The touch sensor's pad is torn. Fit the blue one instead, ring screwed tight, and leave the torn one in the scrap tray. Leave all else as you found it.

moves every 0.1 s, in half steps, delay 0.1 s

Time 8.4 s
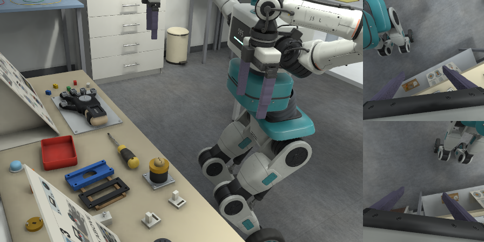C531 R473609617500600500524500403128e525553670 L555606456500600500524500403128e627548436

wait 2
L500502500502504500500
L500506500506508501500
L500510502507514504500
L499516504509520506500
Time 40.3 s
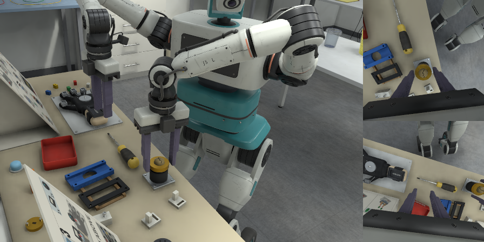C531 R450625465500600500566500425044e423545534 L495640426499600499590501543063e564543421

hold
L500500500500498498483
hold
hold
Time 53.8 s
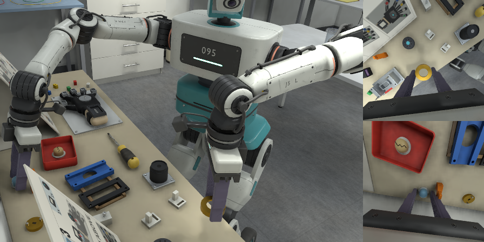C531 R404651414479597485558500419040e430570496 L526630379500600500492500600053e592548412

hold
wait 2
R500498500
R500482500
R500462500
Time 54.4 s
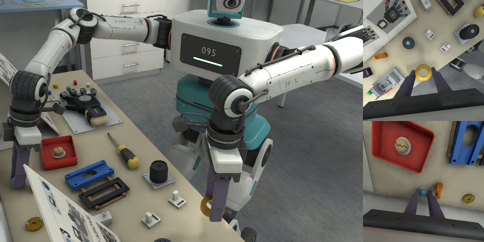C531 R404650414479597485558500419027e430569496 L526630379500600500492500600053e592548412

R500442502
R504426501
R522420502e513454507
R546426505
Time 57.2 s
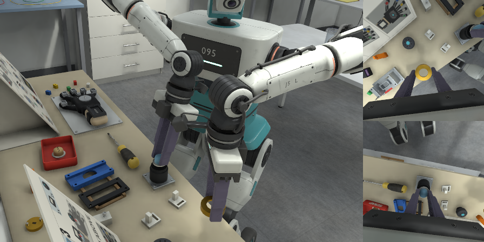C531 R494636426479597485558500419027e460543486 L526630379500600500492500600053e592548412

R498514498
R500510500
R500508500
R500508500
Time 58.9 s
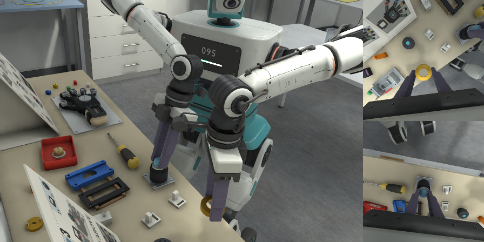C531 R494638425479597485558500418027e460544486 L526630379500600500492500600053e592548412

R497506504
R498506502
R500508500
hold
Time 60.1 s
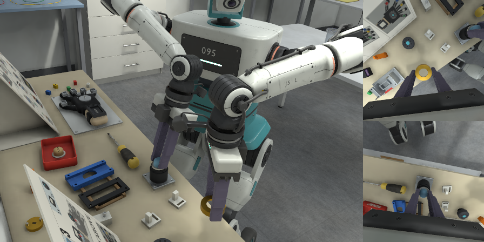C531 R494638425479597485558500418027e460544485 L526629379500600500492500600053e592548412

R505506503
R503506505
R501506504
R498504502
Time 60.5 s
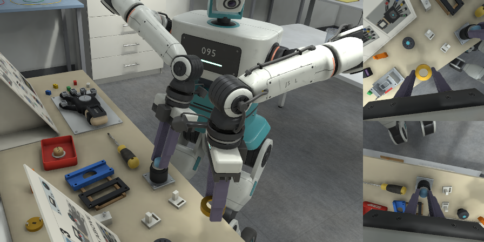C531 R495639426479597485558500418027e460544485 L526630379500600500492500600053e592548412

R496502501
R496502499
R501504496
hold
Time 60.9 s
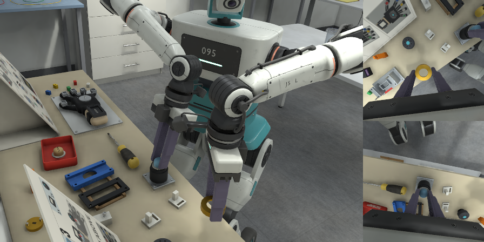C531 R494639426479597486558500418027e460545485 L526629379500600500492500600053e592548412

hold
R500500500500500500500
hold
hold
hold
R500500500500500500515
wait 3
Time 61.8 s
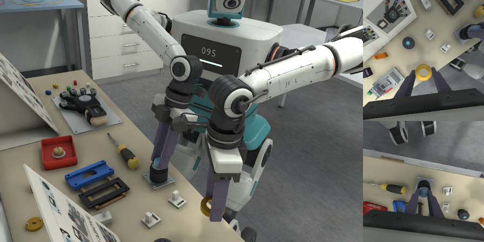C531 R494639426479597486558501419027e460545485 L526630379500600500492500600053e592548412

hold
hold
hold
R500484498
R498462498498500500500 L500500502
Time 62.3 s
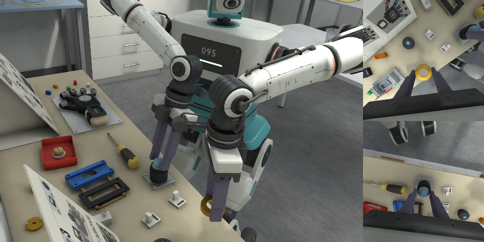C531 R494639426479597486558501419042e460544485 L526630379500600500492500600053e592548412

R485444511500500498500 L490498516
R469440530503500496500 L477498534
R448454546505500495500 L462498554
R437476558508500491500 L453500568
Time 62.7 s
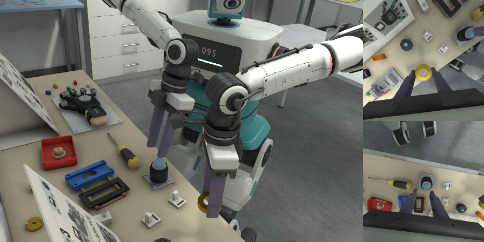C531 R489627430481597486558500419042e452539494 L523630384500600500492500600053e589546413

R432492564508500489500e427498567 L450500575e463472519
R429500565508500489500e433502570 L449498579e447448540
R429500565508500491500 L449498577e435436558
R429500565508500491500 L450498575e431440566
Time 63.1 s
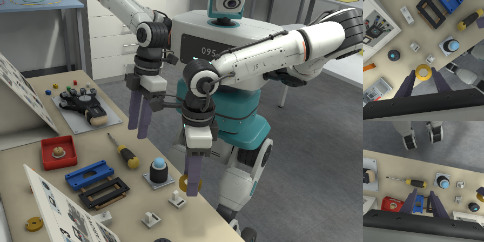C531 R474625444489599492558500419042e436540510 L511629401501600499492501600053e578536422

R430502563508500491500 L450500575e433452566
R430502563508502491500 L450500575e435462566
R439500557508502491500 L455502568e442472562
R447500548507500493500 L462506557e453482552
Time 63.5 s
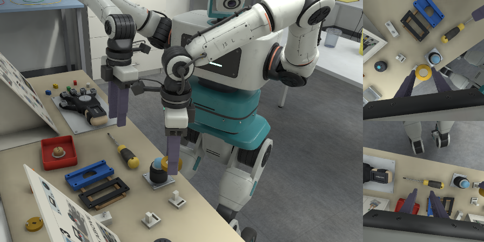C531 R458625458496600497558499418042e424545527 L500630418501600499492501600053e563527436

R460500537505500495500 L474512539e465494534
R470500527 L483514523e478500520
R485500515502500500500 L491510513e488500508
R495500505502500500500 Le498500502
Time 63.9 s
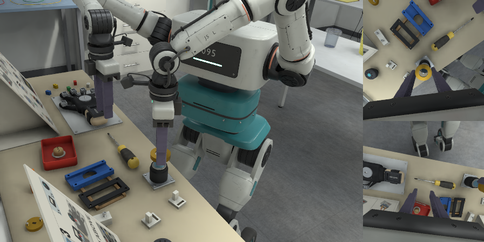C531 R450625465500600499558499418042e421548534 L495632426501600500492500600053e557527442

hold
hold
R500500500 L500514500
L500530500
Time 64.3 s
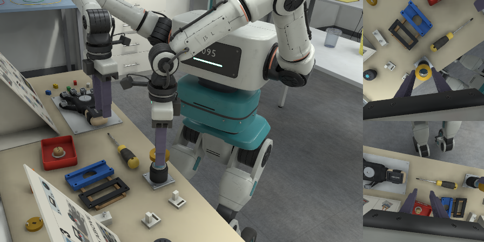C531 R450625465500600500558500418042e421548534 L495633426500600500492500600053e557527441

L500532500e486508499
L500524500e487506502
L502518500e492504500
L500512500
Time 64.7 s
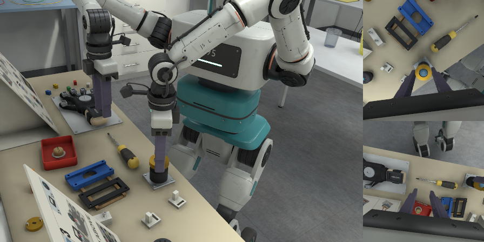C531 R450625465500600500558500418042e421548534 L495639426501600500492500600053e554529441

L500506500
hold
hold
L500502500500532500500e514512472
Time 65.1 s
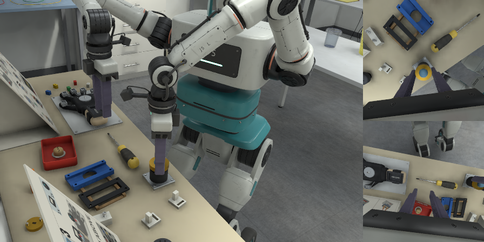C531 R450625465500600500558500418042e421548534 L495640426500600500492500600053e554529441

L500502500500564500500e531532439
L500502500500586500500e535544428
L500502500500602500500e535552428
L500502500500610500500
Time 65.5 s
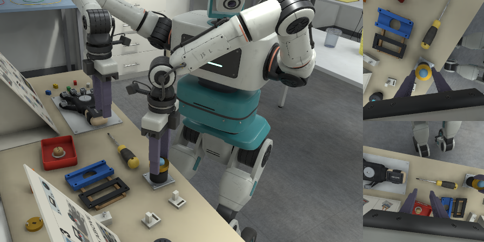C531 R450625465500600500558500418042e421548534 L495640426501600499552500585053e561538427

L500502500502610500500
L500502500502610500500
L500502500500610500500e512528474
L500502502500608500500
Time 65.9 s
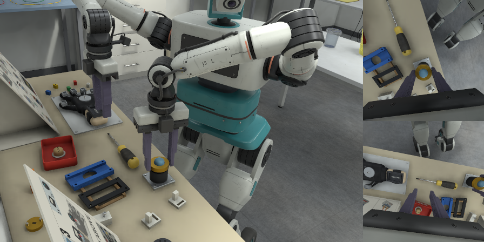C531 R450625465500600500558500418042e421548534 L495640426500600499598500518053e564545419

L502502502500608500500e508526481
L502502502502610500500
L502502502500610500500e506526483
L502502500500608500500
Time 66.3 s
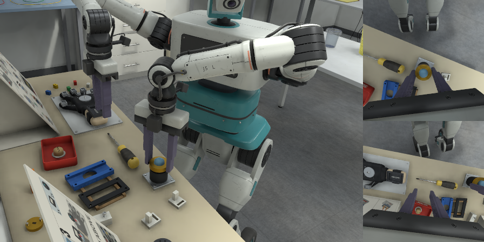C531 R450625465500600500558500418042e421548534 L494640426499600499579500438053e566551415

L502502500500608498500e505524487
L502502500500610498500
L502502500500610498500e502522490
L502502500500608498500
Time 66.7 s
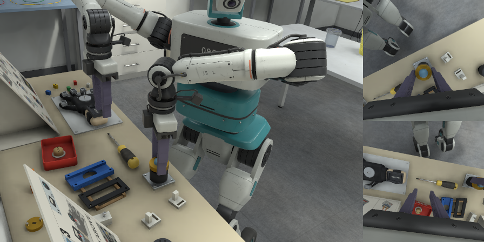C531 R450625465500600500558500418042e421548534 L494640426499600500506500400053e567557412

L502502500500608500500e500520492
L502502500500610500500
L502502500498610500500
L502502500498608500500e499514496
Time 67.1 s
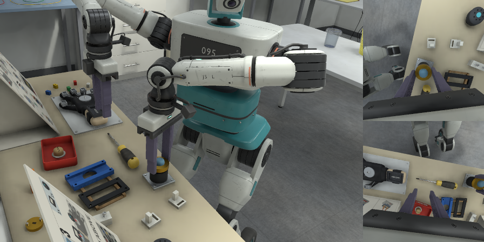C531 R450625465500600500558500418042e421548534 L494640426500600501430500429053e567562410

L502502500500608500500
L502502498500610500500
L502502498500610500500e501514496
L502502498500608500500
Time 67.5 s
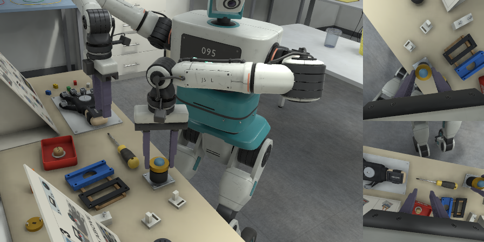C531 R450625465500600500558500418042e421548534 L495641426500600501400500505053e567565409

L502502498500608500500e501512496
L500502498500610500500
L500502500500610500500
L500502500500608500500e503512496
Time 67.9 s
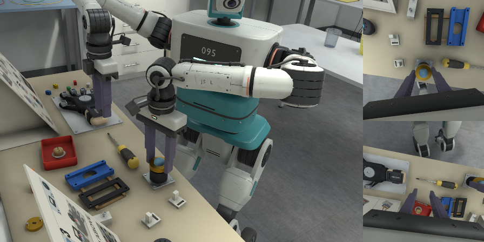C531 R450625465500600500558500418042e421548534 L495641426501600500437500578053e567569408

L500502500500608500500
L500502500500598500500e500508498
L500502500500582500500
L500502500500548500500
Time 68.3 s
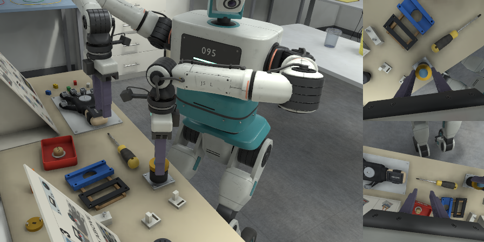C531 R450625465500600500558500418042e421548534 L495641426501600500505500600053e567570408

hold
hold
L500502500500500500510
hold
hold
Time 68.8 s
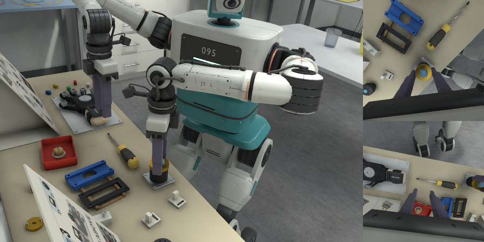C531 R450625465500600500558500418042e421548534 L495641426501600500512500599053e567571408

hold
L500500500500494502500
L500500500500470502500
L500500500500440500500e500490502
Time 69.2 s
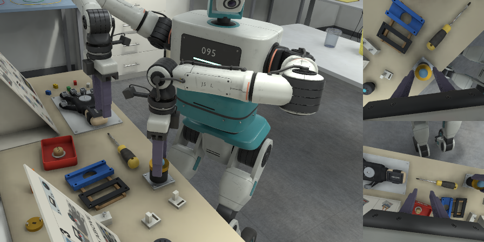C531 R450625465500600500558500418042e421548534 L495641426500600500502500600063e568571407

L500500500500414500500
L498498502500398500500e499486504
L500498500500394500500
L500500500500392500500e499486504
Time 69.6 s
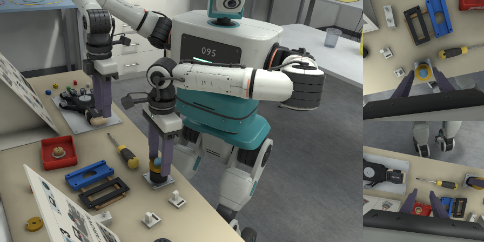C531 R450625465500600500558500418042e421548534 L495641426500600500435501576063e567568408

L500500500500390500500
L500500500500390500500e499484504
L500500500500392500500
L500498500500392500500e501484504
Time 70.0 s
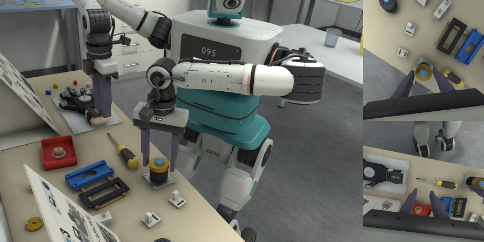C531 R450625465500600500558500418042e421548534 L495641426500600500400500502063e567565409

L500500500500392500500
L500500500500392500500e501482506
L500500500500390500500
L500498500500390500500e501480506
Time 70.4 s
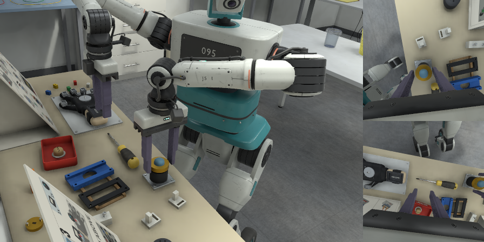C531 R450625465500600500558500418042e421548534 L495641426500600500432500427063e567561410

L500500500500392500500
L500500500500392500500e498480508
L500500500500390500500
L500500500500390500500e498476512
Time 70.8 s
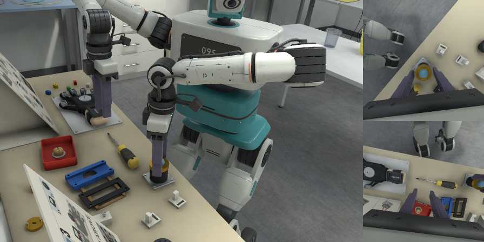C531 R450625465500600500558500418042e421548534 L495641426500600500510500400063e567557412

L500500500500392500500
L500498500500392500500e498476512
L500500500502392500500
L500500500500392500500e495474515
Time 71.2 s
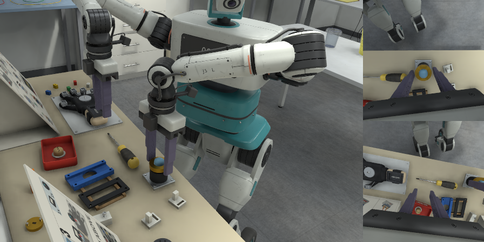C531 R450625465500600500558500418042e421548534 L495641426500600500580500441063e566552415

L500500500500390500500
L500498500500390502500e494472519
L500500500500392500500
L500500500500392500500e489472522
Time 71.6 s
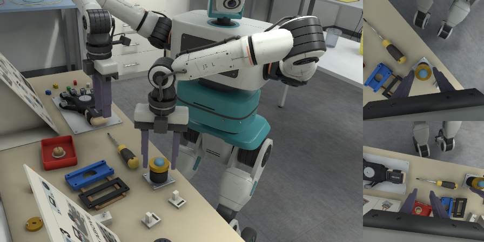C531 R450625465500600500558500418042e421548534 L495641426500600500598500521063e564546419

L500500500500392500500
L500498500500392500500e490472527
L500498500500392502500
L500500500500394502500e488472530
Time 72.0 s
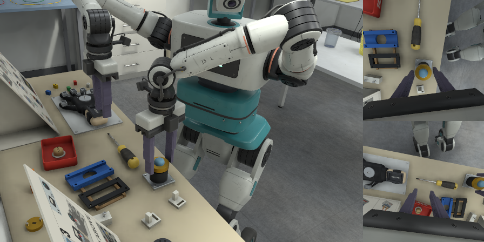C531 R450625465500600500558500418042e421548534 L495640426500600499550500587063e562539425

L502502502500404500500e472454558
L500500502500420500500e452440596
L498498500500452500500e461458580
L498496498
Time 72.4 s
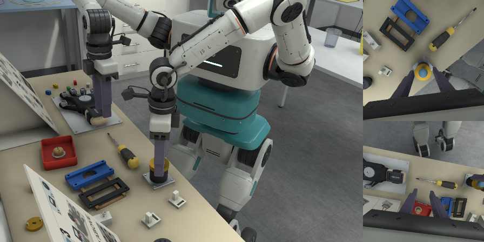C531 R450625466500600500558500418042e421548534 L495640426500600500494501600063e554530440

L500500498500498500500
hold
hold
L502500500500502500483
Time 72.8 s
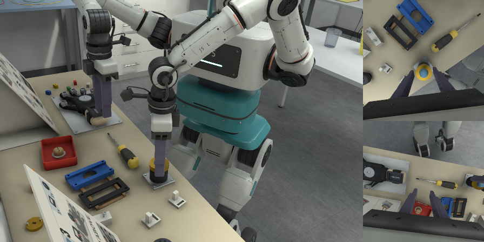C531 R450625465500600500558500418042e421548534 L495640426500600499493501600063e554529441

hold
hold
hold
hold
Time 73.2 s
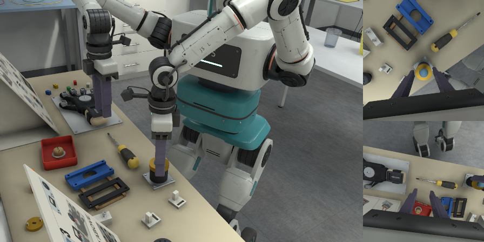C531 R450625465500600500558500418042e421548534 L495640426500600500493500600053e554529440

hold
L498500500500502500500
L500500500500526500492e511510476
L500500500500558500500e528526442
L500500500500584500500e535542428
